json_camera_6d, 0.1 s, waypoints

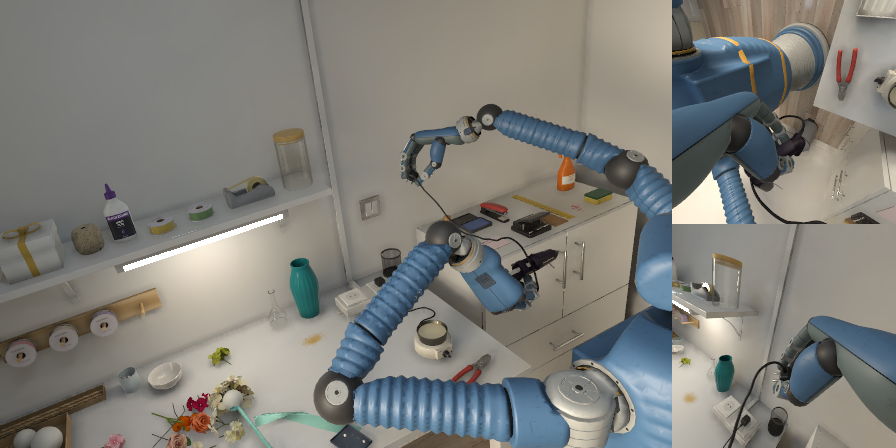R 266 -166 1695, -36 86 37, -73 -50 47, 28, tips 27 47 198, 37 100 199, 7 103 199, -22 97 194. L 460 156 1316, 61 -4 79, -44 -85 29, 25, tips 27 -50 197, 37 -103 200, 7 -97 200, -22 -91 193. Camera 1082, -15 -89 -43
{"right": {"position": [0.266, -0.166, 1.695], "rotation": [-0.586, 0.103, -0.803, -0.727, -0.503, 0.466], "gripper": 0.028, "thumb": [0.027, 0.047, 0.198], "index": [0.037, 0.100, 0.199], "middle": [0.007, 0.103, 0.199], "ring": [-0.022, 0.097, 0.194]}, "left": {"position": [0.460, 0.156, 1.316], "rotation": [-0.658, 0.524, 0.540, -0.436, -0.850, 0.294], "gripper": 0.025, "thumb": [0.027, -0.050, 0.197], "index": [0.037, -0.103, 0.200], "middle": [0.007, -0.097, 0.200], "ring": [-0.022, -0.091, 0.193]}}

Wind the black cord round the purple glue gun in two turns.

{"right": {"position": [0.264, -0.109, 1.706], "rotation": [-0.582, 0.028, -0.813, -0.728, -0.463, 0.505], "gripper": 0.014, "thumb": [0.031, 0.084, 0.185], "index": [0.037, 0.079, 0.193], "middle": [0.008, 0.092, 0.195], "ring": [-0.022, 0.097, 0.194]}, "left": {"position": [0.455, 0.133, 1.303], "rotation": [-0.614, 0.563, 0.553, -0.485, -0.822, 0.299], "gripper": 0.011, "thumb": [0.030, -0.083, 0.185], "index": [0.037, -0.081, 0.192], "middle": [0.008, -0.085, 0.195], "ring": [-0.022, -0.088, 0.192]}}
